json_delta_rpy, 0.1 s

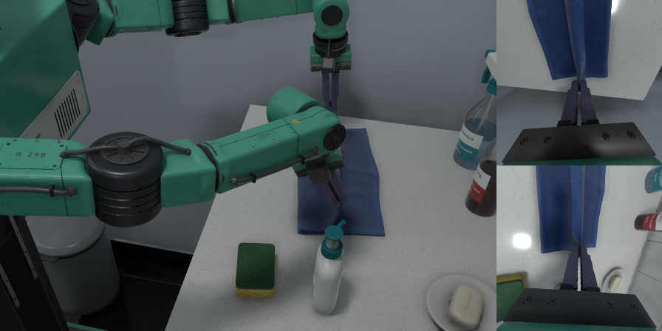R 568 141 86, 36 23 -90, 91 11 39, 4. L 525 423 84, 9 4 -99, -98 -15 -10, 5. Camera 562 -570 778, -16 73 -67, 98 22 0

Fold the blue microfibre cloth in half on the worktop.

{"right": {"position": {"x": 9.7, "y": 1.5, "z": -9.5}, "rotation": {"roll": 0.7, "pitch": -1.0, "yaw": 0.1}, "grip": 0.00}, "left": {"position": {"x": 9.5, "y": 1.9, "z": -9.5}, "rotation": {"roll": 0.4, "pitch": 0.0, "yaw": 0.0}, "grip": 0.00}}
